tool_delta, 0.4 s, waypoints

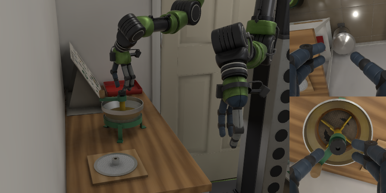R -90 373 1172, 0 100 0, 63 0 -78, 43, tips 0 -30 146, 12 30 147, -12 30 147. L 208 361 715, 0 100 0, 3 0 -100, 39, tips 0 29 146, 12 -28 147, -12 -27 147. Base. Camera 569, 0 34 94, 100 1 0

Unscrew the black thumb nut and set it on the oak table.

R500500521501500500485t500512497i500491498m500491498 L500499499500500500499t500500500i500500500m500500500 B500499500
